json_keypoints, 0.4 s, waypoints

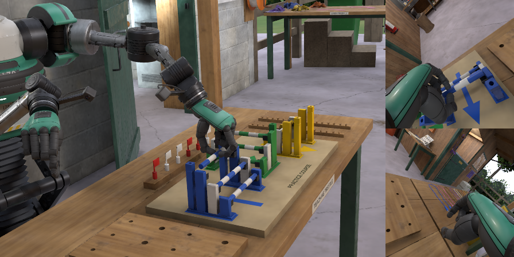R 570 -158 972, 35 -24 -91, 74 -52 42, 12, tips 15 28 124, 15 66 125, 6 43 74, -10 40 66, -21 39 60. L 707 189 919, 0 -1 -100, -96 -27 0, 1, tips 18 -35 106, 19 -57 107, 6 -45 63, -10 -42 56, -22 -42 51. Base. Camera 1454 -657 1345, -67 68 -30, 73 68 -6
{"right": {"points": [528.3, -128.7, 1080.6, 558.3, -149.2, 965.1, 582.0, -165.9, 978.7], "thumb": [14.7, 27.8, 124.4], "index": [15.2, 66.2, 125.1], "middle": [6.4, 43.4, 74.1], "ring": [-9.9, 40.0, 65.6], "little": [-21.5, 39.2, 59.8]}, "left": {"points": [706.9, 189.5, 1039.0, 697.0, 185.7, 919.0, 716.9, 191.4, 919.0], "thumb": [17.8, -35.2, 105.8], "index": [18.7, -57.1, 107.1], "middle": [6.4, -44.6, 62.9], "ring": [-9.7, -42.3, 56.1], "little": [-21.9, -41.8, 50.9]}, "base": [0.0, 0.0, 0.000]}

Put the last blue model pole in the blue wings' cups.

{"right": {"points": [528.3, -128.4, 1080.6, 558.4, -149.0, 965.2, 581.8, -165.5, 978.6], "thumb": [14.8, 27.8, 124.4], "index": [15.1, 65.9, 125.0], "middle": [6.4, 43.5, 74.3], "ring": [-9.9, 40.0, 65.1], "little": [-21.3, 39.2, 59.8]}, "left": {"points": [709.3, 190.2, 1025.3, 699.4, 187.5, 905.4, 718.7, 192.8, 905.3], "thumb": [18.5, -39.4, 103.8], "index": [19.5, -53.3, 105.3], "middle": [6.5, -44.4, 63.1], "ring": [-10.6, -42.0, 56.4], "little": [-21.3, -41.0, 51.5]}, "base": [0.1, 0.2, 0.000]}
